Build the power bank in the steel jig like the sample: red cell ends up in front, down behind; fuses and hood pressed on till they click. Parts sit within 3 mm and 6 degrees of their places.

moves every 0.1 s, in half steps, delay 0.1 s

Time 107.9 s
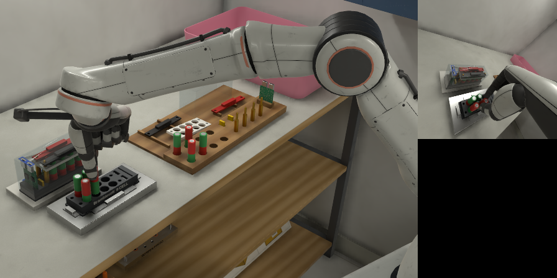C533 R447679501499600507495493600003t521549677i522583678m509564589r485561579l469560572e554590448

R504504500
R503504499
R503506499
R503508499
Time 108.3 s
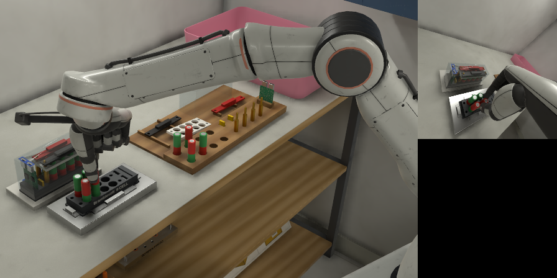C533 R447680501499600507496493600003t521549677i522583678m509564589r485561579l469560572e553590448

R502508501
R502508501
R503510499
R503508499
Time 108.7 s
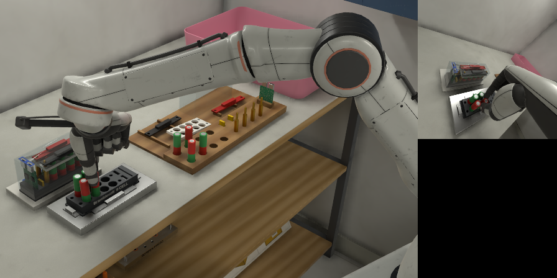C533 R447682501499600507495493600003t520549677i522583678m509564589r485561579l469560572e553591448

R503504499
hold
hold
Rt502510497i502490497
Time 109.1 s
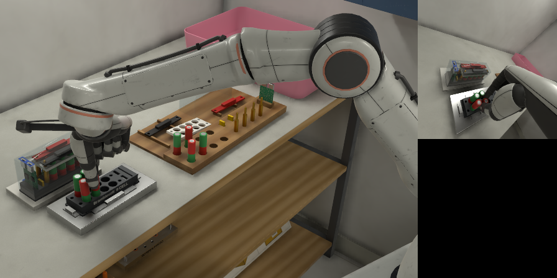C533 R447684501499600507495493600003t520549676i522583678m509564589r485561579l469560572e553591448

Rt501504499i501496499
Rt500499500i500501500
Rt500499500
Rt500498500i500502500
